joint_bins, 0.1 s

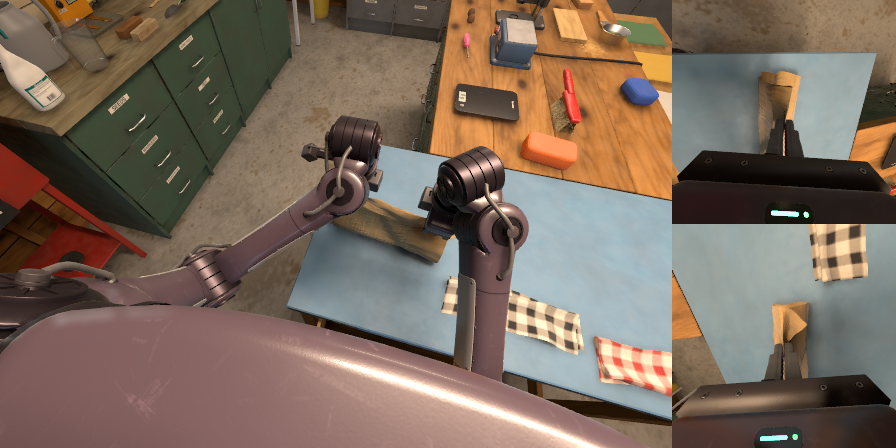R joints 8 -7 -14 119 -27 -114 -45, 466 -98 1030, 28 -4 -96, -95 12 -28, 2. L joints 26 13 -44 111 45 -114 -96, 492 69 1030, 28 -3 -96, 95 -12 29, 2. Torso joints 822. Base. Camera 120 18 1517, 50 14 -86, 27 -96 0

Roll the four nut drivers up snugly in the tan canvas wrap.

134 126 132 120 129 128 125 9 131 122 132 119 126 128 124 10 128 128 128 128
